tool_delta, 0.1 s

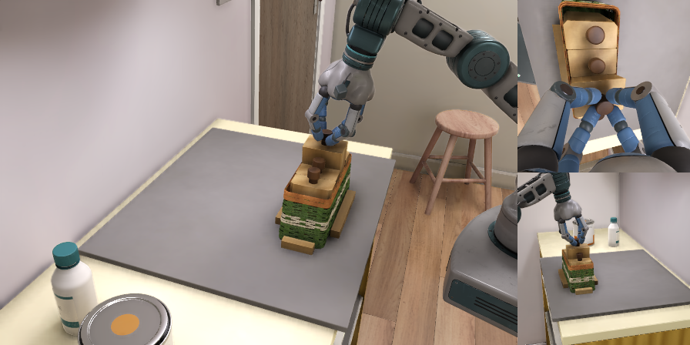R 145 429 898, -25 96 10, -39 -19 90, 18, tips 0 -18 156, 18 0 157, 0 19 157, -19 0 157. Camera 617, 1 50 86, 100 -1 0

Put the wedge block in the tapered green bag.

R499496514500500500485t500518491i471498482m500472482r529498481
